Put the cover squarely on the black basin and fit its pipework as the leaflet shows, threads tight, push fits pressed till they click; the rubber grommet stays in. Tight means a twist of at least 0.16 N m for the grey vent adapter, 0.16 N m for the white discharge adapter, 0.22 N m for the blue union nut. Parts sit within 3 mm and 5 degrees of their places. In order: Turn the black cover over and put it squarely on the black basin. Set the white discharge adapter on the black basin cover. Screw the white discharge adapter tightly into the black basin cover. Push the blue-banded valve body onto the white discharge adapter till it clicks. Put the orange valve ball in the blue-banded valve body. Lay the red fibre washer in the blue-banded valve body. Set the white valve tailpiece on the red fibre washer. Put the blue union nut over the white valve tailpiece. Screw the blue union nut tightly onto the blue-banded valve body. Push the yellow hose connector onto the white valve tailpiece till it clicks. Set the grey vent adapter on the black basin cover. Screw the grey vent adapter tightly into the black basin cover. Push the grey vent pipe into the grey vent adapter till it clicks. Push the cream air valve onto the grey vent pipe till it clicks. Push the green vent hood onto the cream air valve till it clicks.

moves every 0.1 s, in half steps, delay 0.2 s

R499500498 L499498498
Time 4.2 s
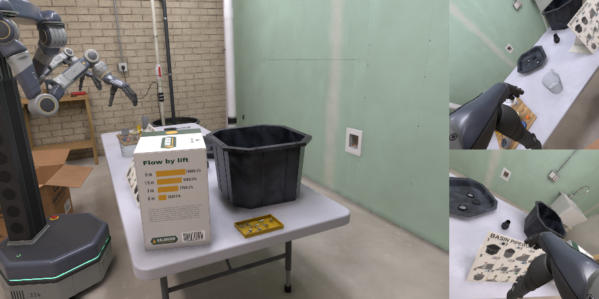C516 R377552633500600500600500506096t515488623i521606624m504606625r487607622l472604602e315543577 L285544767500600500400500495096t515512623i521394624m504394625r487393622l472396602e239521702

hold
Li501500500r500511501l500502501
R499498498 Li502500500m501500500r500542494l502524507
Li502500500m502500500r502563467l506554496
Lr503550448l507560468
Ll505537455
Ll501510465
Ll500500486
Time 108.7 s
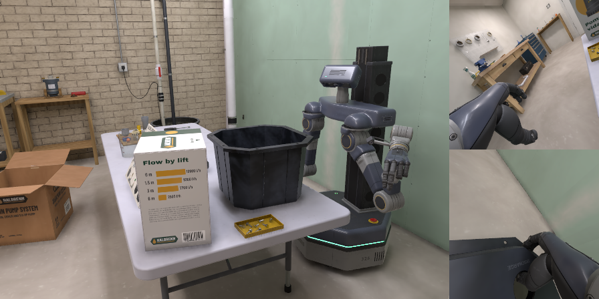C516 R605748819500600501556500583038t514523623i525577625m508577625r490543556l478542551e618675726 L636613512479591463545542578069t515495624i524411625m507411625r490460566l478461560e665654565

R499458503e500462504 L500462500e500462500
R501460502t507546479m497470487e499462503 L502464499e499464503
R500458500e498460501 L502462499e499462503
R500456500e499460503 L502462499e499462503
R500458500e499460503 L502464499e499464503
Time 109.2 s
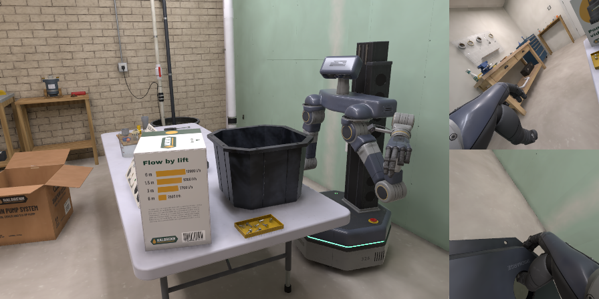C516 R605736819500600500556500583038t514523623i524577625m505577625r490543556l478542551e618664726 L636601512479591463545543578069t515495624i524411625m507411625r490460566l478461560e665642564

R500456500e499460503 L502462499e500462500
R500458500e499460503 L502462499e500462500
R500458500t503547477m502472488e499460503 L501464502e499464503
R500456500e499460503 L501460502e500462500
R498456501t502547478e499460503 L502460499e500460500
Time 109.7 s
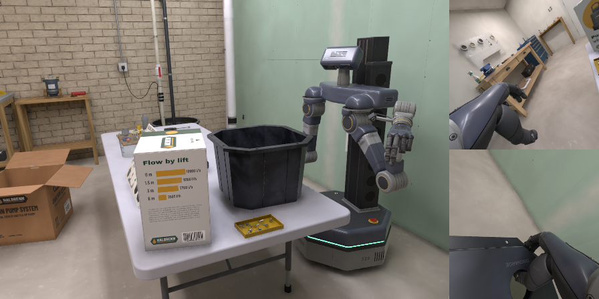C516 R605725819500600500556500583039t517523623i523578625m504576625r490543556l478542551e618654726 L636591512479591463545542578069t515495624i524411625m507411625r490460566l478461560e665631564

R500458500e499460503 L502462499e500462500
R501458502e498460501 L502464499e498462501
R501458502e499460503 L502462499e500462500
R500456500e499460503 L502462499e500462500
R502456499e499460503 L502462499e500462500
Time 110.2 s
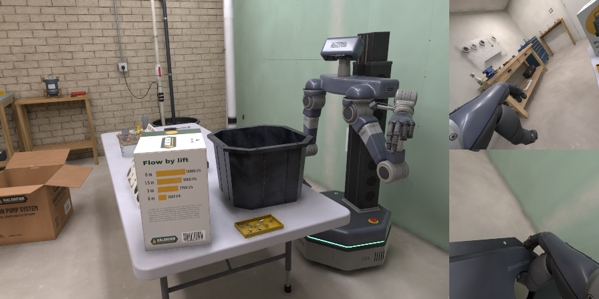C516 R605714819500600500556500583039t513523623i525577625m508577625r490543556l478542551e618643726 L636580512479591463545542578069t515495624i524411625m507411625r490460566l478461560e665620564

R500460500e498460504 L502466499e499464503
R500462500t508546478m498470487e498460504 L500464500e499464503
R500458500e499460503 L500462500e499462503
R500454500e499460503 L502458499e499458498
R501454502e499460503 L503460501e500460500
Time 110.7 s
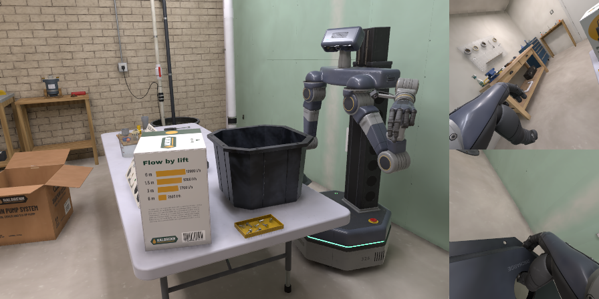C516 R605704819500600500556500583039t514523623i525577625m508577625r490543556l478542551e618632726 L636569512479591463545542578069t515495624i524411625m507411625r490460566l478461560e665610564

R501456502e499460503 L503462501e500462500
R500458500e499462503 L502464499e501462502
R500458500e499462503 L502464499e500462500
R500458500e499462503 L502464499e500462500
R500460500e499462503 L502464499e498464501
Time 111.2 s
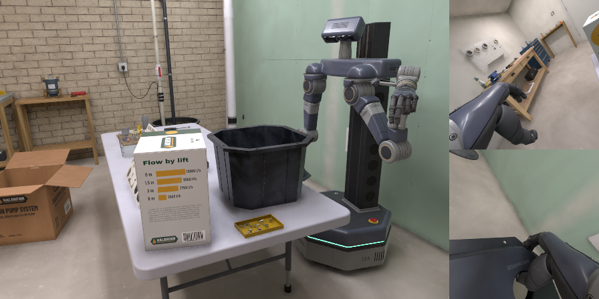C516 R605693819500600500556500583039t515523623i525577625m509577625r490543556l478542551e618622726 L636559512479591463545542578069t515495624i524411625m507411625r490460566l478461560e665599564

R500462500e499462503 L502464499e499464503
R500462500e498460504 L502466499e499466503
R501458502e499460503 L502464499e499464503
R501456502e499460503 L502462499e500462500
R500458500e499460503 L502462499e500462500
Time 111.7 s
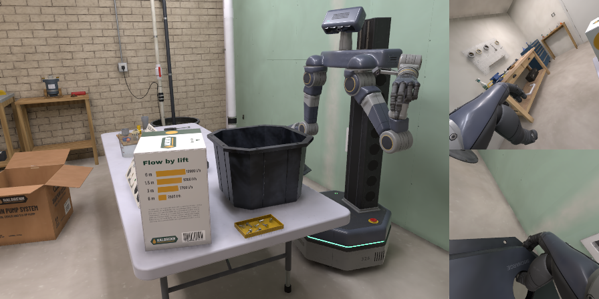C516 R605683819500600500556500583039t515523623i525577625m509577625r490543556l478542551e618611726 L636549512479591463545542578069t515495624i524411625m507411625r490460566l478461560e665589564

R500456500e499460503 L503462501e500460500
R500456500t507546478e499460503 L503460501e500460500
R500458500e499460503 L502462499e500462500
R502460499e499462503 L502464499e499464503
R503458501e499462503 L500464500e498464501
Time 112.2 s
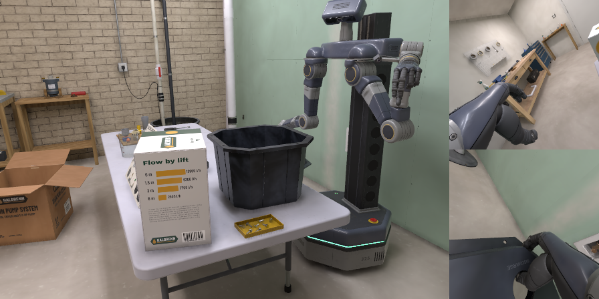C516 R605672819500600500556500583039t515523623i525577625m509577625r490543556l478542551e618601726 L636538512479591463545543578069t515495624i524411625m507411625r490460566l478461560e665578564

R501458502e499462503 L502464499e498462501
R500460500e498462504 L502464499e499464503
R500464500e498460504 L502468499e500468507
R500470500e499462506 L502476499e498474511
R500478500e499472506 L503482501e498480508
